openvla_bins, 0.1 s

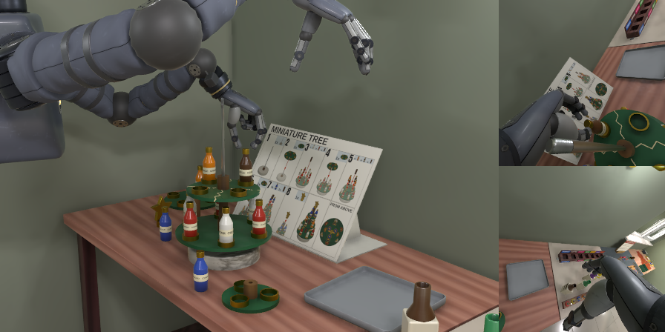R 137 -172 1083, 0 97 26, 100 3 -9, 96, tips 15 -12 123, 21 106 124, 4 106 125, -13 107 122, -28 104 102. L -8 -56 1552, 0 97 26, -99 3 -10, 22, tips 15 -29 125, 24 -66 125, 6 -65 125, -10 -41 66, -21 -39 59. Base. Camera 1409, 0 -97 -26

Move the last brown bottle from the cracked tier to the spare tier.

128 128 128 128 128 128 255 128 128 128 128 128 128 128 128 128 128 128 128 128 128 128 128 130 128 128 128 128 33 128 127 128 128 129 128 128 129 128 128 128 128 128 128 128 128 128 128
